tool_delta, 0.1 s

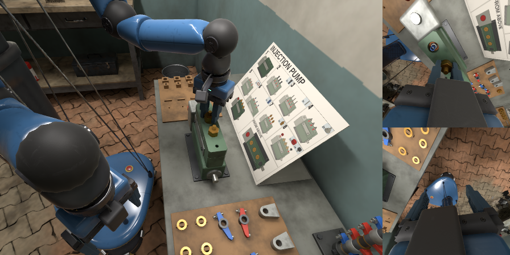R -135 409 124, 0 100 0, -56 0 -83, 94. L 66 408 421, 0 100 0, 82 0 -57, 27. Base. Camera 590, 2 74 67, 100 -3 0

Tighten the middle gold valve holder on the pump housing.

R499500500 L500499499500500556492 B500500500
